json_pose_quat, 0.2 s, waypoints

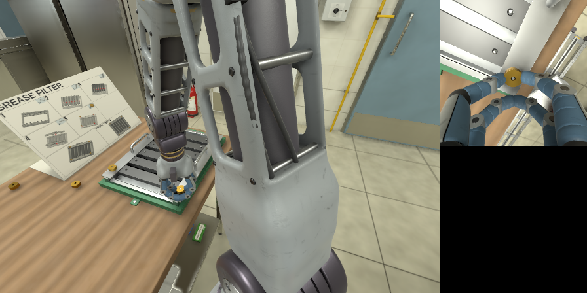R 625 -77 57, 0 1 -100, -66 -75 0, 18, tips 17 -17 146, 18 17 146, -18 5 141, -18 -5 141. Base. Camera 277 126 535, 53 -58 -62, -74 -67 0
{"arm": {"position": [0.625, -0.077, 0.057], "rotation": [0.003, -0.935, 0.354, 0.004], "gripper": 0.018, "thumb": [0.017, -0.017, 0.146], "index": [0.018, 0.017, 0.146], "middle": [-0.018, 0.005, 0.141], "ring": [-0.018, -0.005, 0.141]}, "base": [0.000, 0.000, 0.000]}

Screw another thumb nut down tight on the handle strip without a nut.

{"arm": {"position": [0.629, -0.074, 0.057], "rotation": [0.003, -0.866, 0.499, 0.003], "gripper": 0.003, "thumb": [0.019, 0.016, 0.126], "index": [0.018, -0.031, 0.112], "middle": [-0.018, -0.029, 0.116], "ring": [-0.018, 0.029, 0.116]}}
